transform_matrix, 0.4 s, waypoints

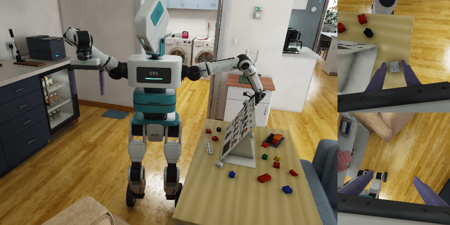R 407 -303 394, 0 0 -100, 0 -100 0, 128. L -61 592 35, 2 -50 -86, -100 -4 0, 47. Base. Camera 1542 114 812, -91 -1 -41, -3 100 3
right matrix: 1.000 -0.001 0.000 0.407 -0.001 -1.000 0.000 -0.303 0.000 0.000 -1.000 0.394; gripper: 0.128
left matrix: 0.036 -0.999 0.019 -0.061 -0.863 -0.040 -0.503 0.592 0.503 0.002 -0.864 0.035; gripper: 0.047
base: 0.000 0.000 0.000

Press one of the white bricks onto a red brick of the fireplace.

right matrix: 1.000 -0.001 0.001 0.407 -0.001 -1.000 0.000 -0.303 0.001 0.000 -1.000 0.394
left matrix: 0.036 -0.999 0.019 -0.061 -0.864 -0.041 -0.502 0.592 0.502 0.001 -0.865 0.022; gripper: 0.038
